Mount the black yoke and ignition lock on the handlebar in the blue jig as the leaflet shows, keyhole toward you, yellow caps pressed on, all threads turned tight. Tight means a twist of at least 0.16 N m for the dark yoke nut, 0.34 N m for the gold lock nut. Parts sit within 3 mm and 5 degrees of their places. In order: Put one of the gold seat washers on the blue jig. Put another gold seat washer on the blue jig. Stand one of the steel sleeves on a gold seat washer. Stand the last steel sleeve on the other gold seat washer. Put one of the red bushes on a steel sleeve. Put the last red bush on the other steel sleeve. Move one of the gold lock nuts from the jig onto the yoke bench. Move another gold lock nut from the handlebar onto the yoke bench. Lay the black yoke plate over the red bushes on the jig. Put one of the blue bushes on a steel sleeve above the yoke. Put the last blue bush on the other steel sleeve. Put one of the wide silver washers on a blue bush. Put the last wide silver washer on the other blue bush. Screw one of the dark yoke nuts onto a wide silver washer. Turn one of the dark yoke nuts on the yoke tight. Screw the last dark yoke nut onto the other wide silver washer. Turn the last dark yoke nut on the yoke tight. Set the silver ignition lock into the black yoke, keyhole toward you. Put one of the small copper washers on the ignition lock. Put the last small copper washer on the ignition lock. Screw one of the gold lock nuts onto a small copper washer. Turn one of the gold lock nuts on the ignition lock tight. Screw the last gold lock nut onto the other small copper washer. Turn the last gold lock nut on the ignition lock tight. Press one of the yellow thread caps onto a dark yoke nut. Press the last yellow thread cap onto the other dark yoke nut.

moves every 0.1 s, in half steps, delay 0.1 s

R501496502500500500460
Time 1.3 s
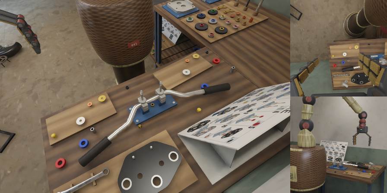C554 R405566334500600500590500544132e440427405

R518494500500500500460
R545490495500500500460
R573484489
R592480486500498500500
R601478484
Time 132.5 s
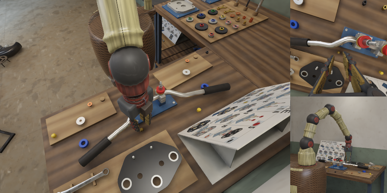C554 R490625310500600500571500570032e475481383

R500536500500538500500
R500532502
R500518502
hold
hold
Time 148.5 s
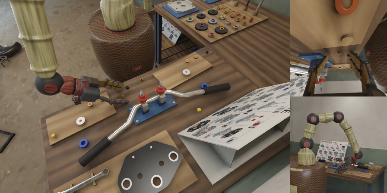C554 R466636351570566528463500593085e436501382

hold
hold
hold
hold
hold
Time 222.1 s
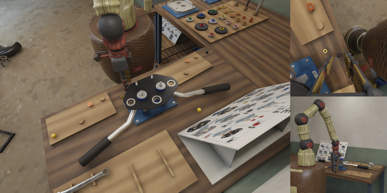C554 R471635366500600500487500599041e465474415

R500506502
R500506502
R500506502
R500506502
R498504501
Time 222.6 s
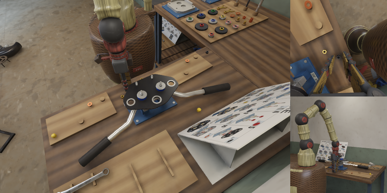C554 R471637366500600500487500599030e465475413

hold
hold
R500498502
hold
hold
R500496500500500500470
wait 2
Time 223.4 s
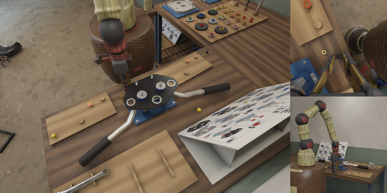C554 R471638366500600500487500599030e466476412

hold
hold
hold
hold
hold
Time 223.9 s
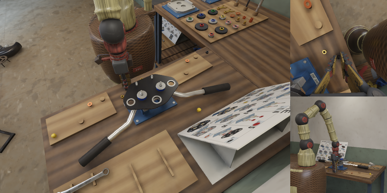C554 R471638366500600500487500599014e466476412

hold
hold
R498494501
R498472501
R500442502
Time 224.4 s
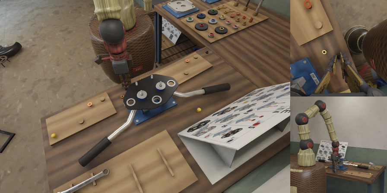C554 R471638366500600500487500599012e465476412

R502412499500498500500
R506398493502494499500
R514394477502486499500
R524402463502476500500
R536416445502464500500
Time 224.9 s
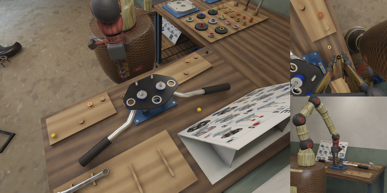C554 R472617364500600500483500599012e464466428

R546432431500456500500
R553448420500450498500
R556460415500446498500
R556468417500446498500
R552474424498450500500
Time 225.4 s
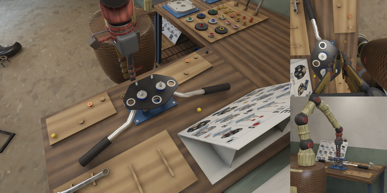C554 R484601346500600501446499584012e467464423

R535492449498466500500
R519510474499482498500
R504514493499494498500
hold
hold
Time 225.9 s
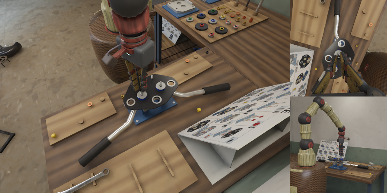C554 R492600334500600501426500567012e471467413

R499498504500500500500
R500498502
hold
hold
hold
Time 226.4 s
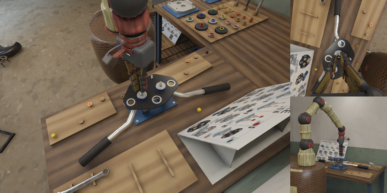C554 R492600334500600500426500567012e471467413

R498498501
R498504501
R500508500
R500510500
R500508500
R498508501
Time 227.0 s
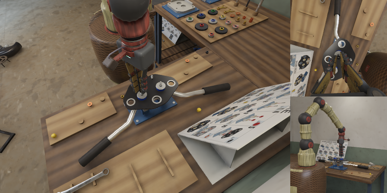C554 R492602333500600501426499567012e471468412

R500512502
R500510502
R500508502
R500508502
R500508502
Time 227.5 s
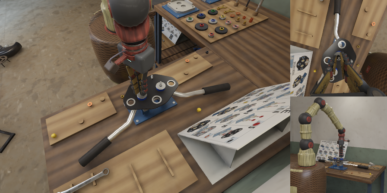C554 R492605333500600500426500567012e471469411

R500508502
R500496502
hold
hold
hold
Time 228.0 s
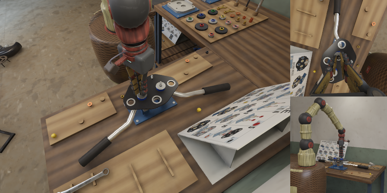C554 R492606333500600500426500567012e471469410

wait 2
R500498500500514500500
R500498500500532500500
R500498500498564500500
R500498502498594500500
R500498500498610500500
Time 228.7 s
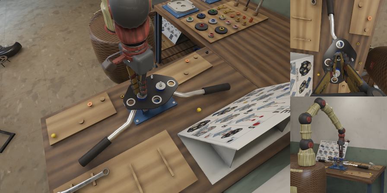C554 R492606333500600500443500582012e472469410

R500498500500614500500
R502498500500614500500
R501498502498614500500
R502498500498614500500
R502498500500614500500
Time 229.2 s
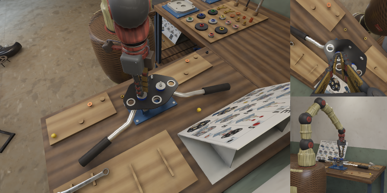C554 R491606333500600500538500593012e472469410

R502498500500616500500
R502498500498616500500
R502498500498614500500
R502498500498614500500
R502498500498614500500
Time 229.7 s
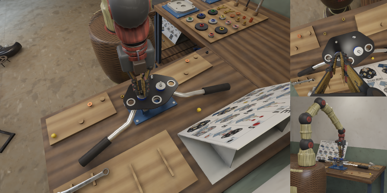C554 R491606334500600500599500517012e472469410

R502498500498614500500
R502498500498614500500
R502498500498614500500
R502498500498614500500
R502498500498614500500
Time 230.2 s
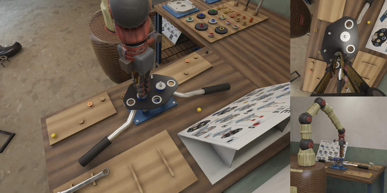C554 R492606334500600500567500426012e472469410

R500498500500616500500
R500498500500616500500
R500498500498614500500
R500498500498614501500
R500498500498614501500
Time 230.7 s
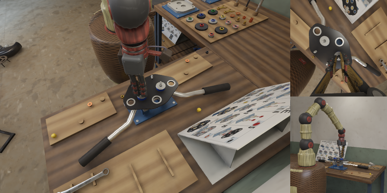C554 R492606334500600500472500404012e472469410

R500498500498608500500
R500498500498570500500
hold
R500496500500506500500
hold
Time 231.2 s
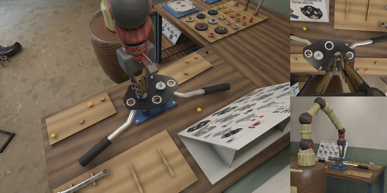C554 R492606334500600500416500445012e472469410

hold
R500496502
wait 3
R500496502500500500510
R500498500500498500500
R500498500498496500500
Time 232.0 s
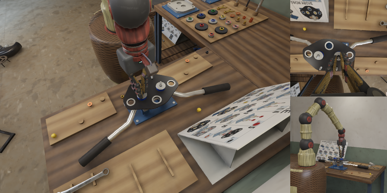C554 R492606334500600500416500446012e472469410

R500498500498494500500
R500498500500486500500
R498498500500472500500
R498498500500440498500
R498498501500408498500
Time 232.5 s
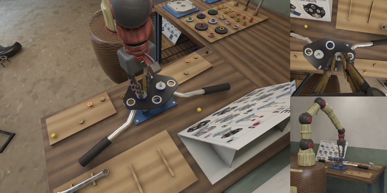C554 R492606333499600500422500437022e472469410

R497496503500390500500
R497496503500386500500
R497496503500386500500
R498498501500386500500
R500498502500386500500
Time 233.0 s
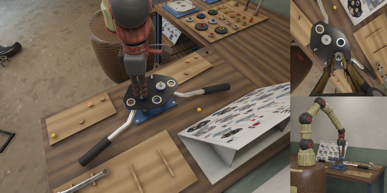C554 R492606333500600500503500400022e472468410

R500496502500386500500
R498496501502388499500
R498496501502388499500
R498498501500386500500
R500498502498386500500
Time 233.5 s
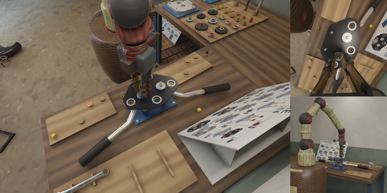C554 R492606333500600500586500449022e472468410

R499498504500386500500
R497498503500388500500
R498498501500388500500
R498496501500386500500
R500496502502386500500
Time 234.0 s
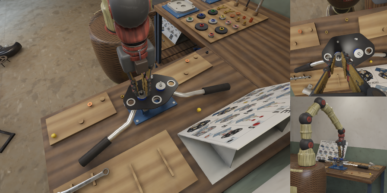C554 R492606334500600500589500546022e472468410

R500496502502386500500
R500498502500386500500
R498498501500386498500
R497498503500388498500
R498496501500388500500
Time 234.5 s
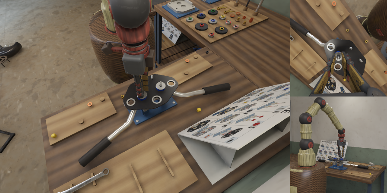C554 R492606334500600500507500600022e472468410

R498496501500386500500
R500496502500386500500
R500498502500386498500
R500498502500394498500
R498498501500432500500
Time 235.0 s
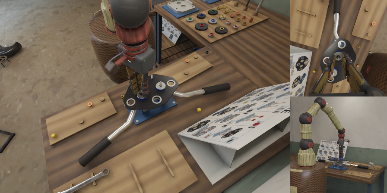C554 R492606334500600500420500559022e472468410

hold
R500496502500496500500
hold
hold
R498498501498502500486
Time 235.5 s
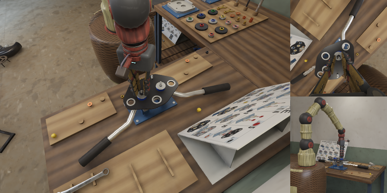C554 R492606334500600501405500533022e472468410

hold
R497496503500504500500
R500496502500506500500
R500498502500514500500
R498498501500528500500
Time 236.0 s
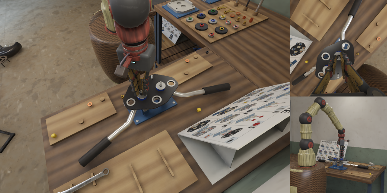C554 R492606334500600500407500536014e472468410

R498498501500562500500
R498498501500592500500
R498498501500610500500
R497498503500612500500
R497498503500614500500
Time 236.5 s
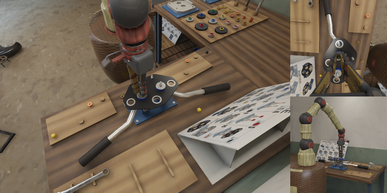C554 R492606334500600500452500588013e472468410

R497498503500614500500
R497498503500614500500
R497498503500612500500
R497498505500612500500
R497498505502614500500
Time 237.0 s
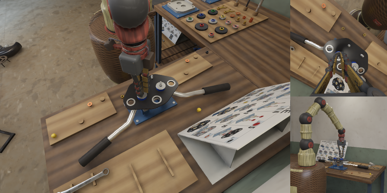C554 R492606333501600499548500588013e471468410

R499498506502614500500
R499498506502612500500
R499498506500612500500
R499498506500614500500
R499498506500614500500
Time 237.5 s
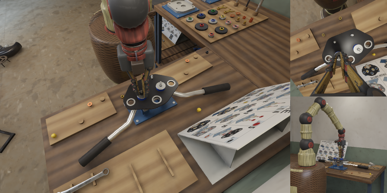C554 R491606333500600499600500506013e471468410

R501498506502614500500
R501498504502612500500
R501498504500612500500
R501498504500614500500
R501498504500614500500
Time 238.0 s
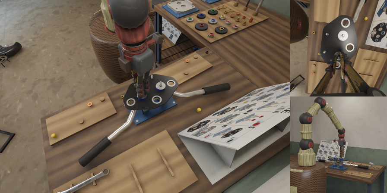C554 R491606333500600500558500419013e472468410

R501498504500612500500
R501498504500612500500
R501498502500614500500
R501498502500614500500
R501498502498614500500
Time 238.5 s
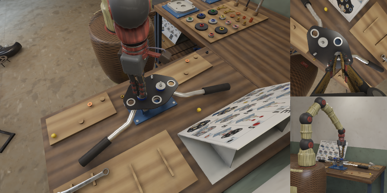C554 R491606334500600500462500407013e472468410

R500498502498606500500
R500498502500568500500
R500498502500526500500
hold
R500498502500500500500
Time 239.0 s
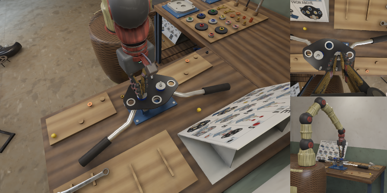C554 R491606334500600500416500445013e472468410

hold
R500498502500500500510
R500498502500500500509
hold
R500498502500498500500
R500498502500494500500
R500498502500486500500
R498496501500472500500
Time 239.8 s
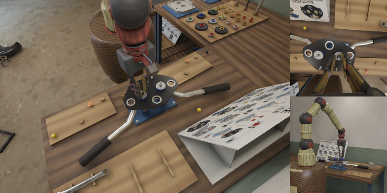C554 R492606334500600501418500443022e472468409

R498496501500438500500
R498496501500408500500
R500498502500390500500
R500498502500386498500
R500496502500386498500
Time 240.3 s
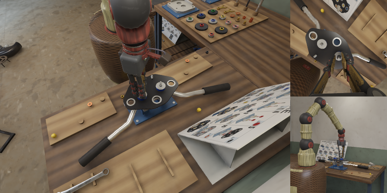C554 R492606334499600500473500404022e472468409

R498496501500388498500
R498496501500388500500
R498498501500386500500
R500498502500386500500
R498498501500386500500
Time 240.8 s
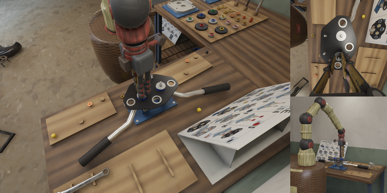C554 R492606334500600500567500426022e472468410

R498496501500386500500
R498496501500386498500
R500496502500388498500
R500498502500388500500
R500498500500386500500
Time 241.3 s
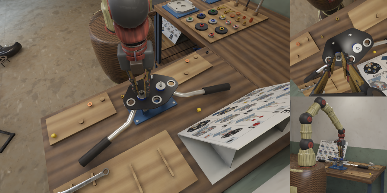C554 R492606334500600500598500518022e472468410

R498498501500386500500
R498496501500386500500
R498496501500388500500
R500496502500388500500
R500498502500386500500
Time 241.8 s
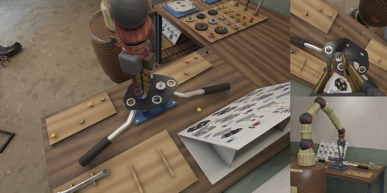C554 R492606334500600500538500593022e472468410

R500498502500386500500
R498498501500386500500
R498496501500386500500
R498496501500386500500
R500496502500388498500
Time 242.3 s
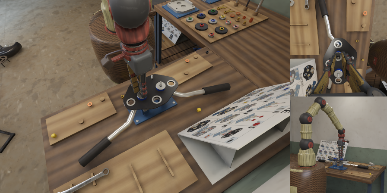C554 R492606334500600500441500581022e472468409

R500498502500394498500
R498498501500432500500
R498498501500472500500
hold
hold
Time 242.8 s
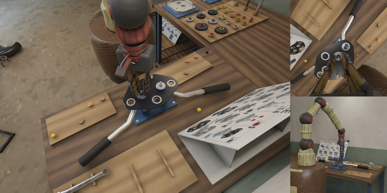C554 R492606334500600500405500532022e472468409

R500496502500502500487
R500496502500504500500
R498496501500504500500
R498498501500506500500
R498498501500514500500
R500496502500528500500
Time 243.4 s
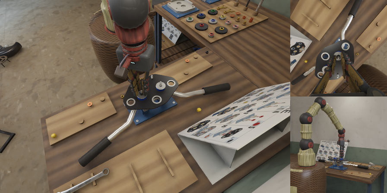C554 R492606334500600500406500535014e472468409

R498496501500562500500
R498496501500594502500
R498496501500610502490
R498496501500612500500
R497496503500612500500
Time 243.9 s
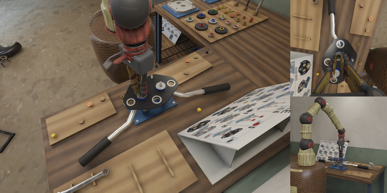C554 R492606334500600500443500582013e472468409

R497496503500614500500
R497496503500614502500
R497496503500614502500
R497496503500612500500
R497496503500612500500
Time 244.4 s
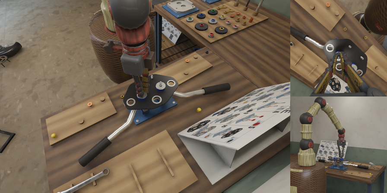C554 R492606333500600500539500592013e472467409

R497496505500614500500
R499496506500614500500
R499496506500614500500
R499496506500612500500
R499496506500612500500
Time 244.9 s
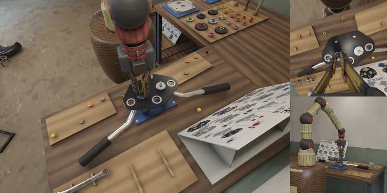C554 R492606333500600499599500516013e472467410

R499496506500614500500
R499496506502614500500
R501496504502614500500
R501496504500612500500
R501496504500612500500
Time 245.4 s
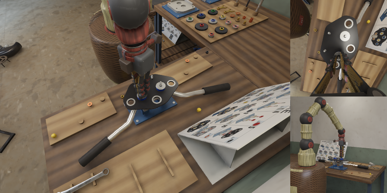C554 R491606333500600500566500425013e472467409

R501496504500614500500
R501496504500614500500
R501496504500612500500
R501496504500612500500
R501496502500614500500
